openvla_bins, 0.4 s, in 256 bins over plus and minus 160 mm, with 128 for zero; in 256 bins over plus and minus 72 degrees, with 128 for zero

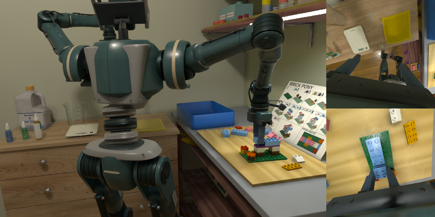R 387 124 1059, 4 98 22, 11 21 -97, 30. L -279 -253 1424, 4 97 23, 95 3 -32, 110. Base. Camera 465, -4 -97 -23

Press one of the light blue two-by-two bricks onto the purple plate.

131 131 128 128 128 128 0 128 128 128 128 128 128 255 128 128 128
